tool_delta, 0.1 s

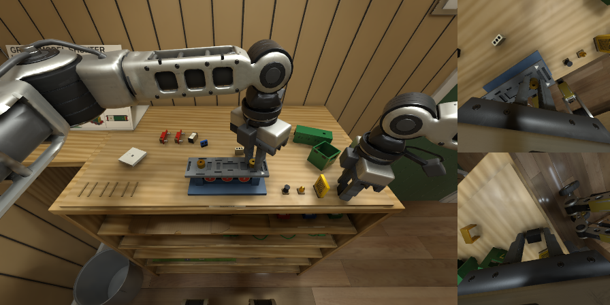R 289 362 237, 0 100 0, -35 0 -94, 40. L 58 297 268, 1 100 0, 70 0 -72, 18. Base. Head 0 45. Camera 393, 0 71 71, 100 0 0

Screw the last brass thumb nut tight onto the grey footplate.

R500500500 L499499500500499556496 B500500500
